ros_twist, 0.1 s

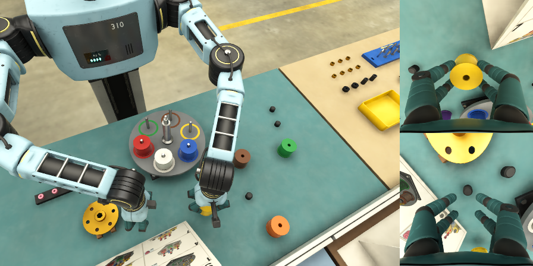R 545 -86 57, 0 0 -100, -87 50 0, 33, tips 19 -25 131, 19 24 131, -19 24 131, -19 -24 131. L 604 101 78, 0 0 -100, -34 -94 0, 36, tips 19 26 129, 19 -27 130, -19 -27 130, -19 27 130. Base. Camera 751 -51 783, -45 29 -84, 44 89 7

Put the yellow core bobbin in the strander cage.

right_twist: {linear: {x: 0.000, y: 0.000, z: 0.000}, angular: {x: 0.00, y: 0.00, z: 0.00}}
right_gripper: {position: 0.033}
right_thumb: {thumb_x: 0.000, thumb_y: 0.000, thumb_z: 0.000}
right_index: {index_x: 0.000, index_y: 0.000, index_z: 0.000}
right_middle: {middle_x: 0.000, middle_y: 0.000, middle_z: 0.000}
right_ring: {ring_x: 0.000, ring_y: 0.000, ring_z: 0.000}
left_twist: {linear: {x: -0.145, y: 0.039, z: 0.125}, angular: {x: 0.00, y: 0.00, z: -0.20}}
left_gripper: {position: 0.022}
left_thumb: {thumb_x: 0.000, thumb_y: 0.000, thumb_z: 0.000}
left_index: {index_x: 0.000, index_y: 0.000, index_z: 0.000}
left_middle: {middle_x: 0.000, middle_y: 0.000, middle_z: 0.000}
left_ring: {ring_x: 0.000, ring_y: 0.000, ring_z: 0.000}
cmd_vel: {linear: {x: 0.000, y: 0.000}, angular: {z: 0.00}}
